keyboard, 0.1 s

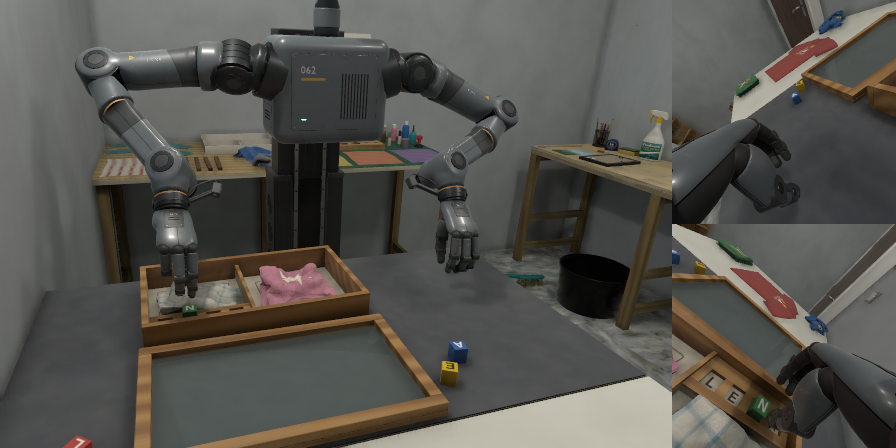R -257 437 814, 0 100 -10, 33 -9 -94, 31, tips 16 20 124, 26 72 126, 6 64 124, -14 43 56. L 265 466 1012, -9 100 -3, -29 0 96, 33, tips 17 -22 124, 26 -71 124, 6 -71 125, -15 -71 121. Base. Camera 541, 1 36 93, 100 -4 0

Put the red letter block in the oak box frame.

R> z13 thumb 0 -9 1 index 2 11 0 middle 0 -9 -14 ring 0 -2 2
